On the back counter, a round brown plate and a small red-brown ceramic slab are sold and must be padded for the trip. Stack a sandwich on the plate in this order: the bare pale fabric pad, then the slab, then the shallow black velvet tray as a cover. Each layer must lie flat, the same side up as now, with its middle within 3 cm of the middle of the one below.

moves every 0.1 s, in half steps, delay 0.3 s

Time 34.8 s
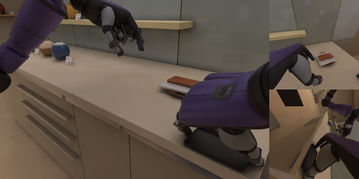C523 R550577343537583543425499566102t525490718i524661719m511576624r483570611l463569600e593545185 L496533438540584463432500426062t526479717i526357719m511424630r483429615l463432604e355554419

R498460506i500484501m500500495r500501495l500501496
R499456512m501501495r499501495l500501496
R500466510
Rm500502497r499502497l500502498
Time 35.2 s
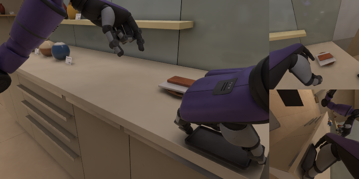C523 R551574343537583542425500566103t526489718i526659719m511576617r483571605l463571594e594544187 L496533438540584463432500426062t526479717i526357719m511424630r483429615l463432604e355554419

hold
hold
Rm500501499r500503498l500500499
R498490513
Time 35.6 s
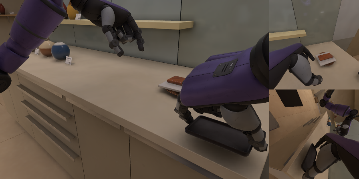C523 R551567345537583542425500566103t526489718i526659719m512577612r482572600l462572590e597543192 L496533438540584463432500426062t526479717i526357719m511424630r483429615l463432604e355554419

R499478537
R501466561
R500462580
R500462590e498508622
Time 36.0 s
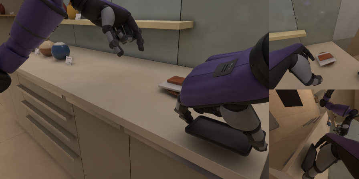C523 R551567346537583542425500566104t526489718i526659719m511579610r483575598l461573589e597543193 L496533438540584463432500426062t526479717i526357719m511424630r483429615l463432604e355554419

R500466596e492506617
R502472597
R501480598
R501488598504500501500
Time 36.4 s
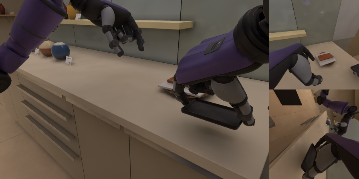C523 R552560363538583541425501566104t526489718i526659719m511579610r483576597l461573589e598544215 L496533438540584463432500426062t526479717i526357719m511424630r483429615l463432604e355554419

R501492598
R501494598
R501498598
R502500600
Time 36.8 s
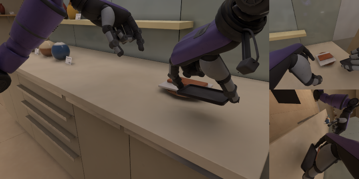C523 R553556385538584539425502567104t526489718i526660719m511579610r483576597l461573589e596543239 L496533438540584463432500426062t526479717i526357719m511424630r483429615l463432604e355554419

R501500601507500500500
R501502598
R500504593
R502508584508500499500
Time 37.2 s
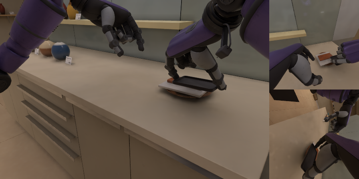C523 R553556407537584539426502567104t526489718i526659719m511579610r483576597l461573589e591539258 L496533438540584463432500426062t526479717i526357719m511424630r483429615l463432604e355554419

R501512571
R500520553
R500526533
R501530516
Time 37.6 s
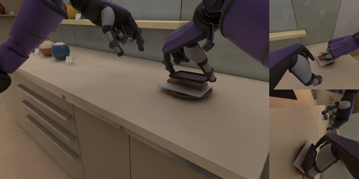C523 R554557428538584538426502567104t526489718i526660719m511579610r483576597l461573589e585535274 L496533438540584463432500426062t526479717i526357719m511424630r483429615l463432604e355554419

R500526503
R500516497
hold
R498502496
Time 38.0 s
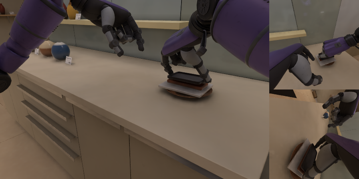C523 R554563437538584539426502567104t526489718i526660719m511579610r483576597l461573589e581535279 L496533438540584463432500426062t526479717i526357719m511424630r483429615l463432604e355554419

hold
R498500499
Rt500508502i501492501
Rt500501500i501500500
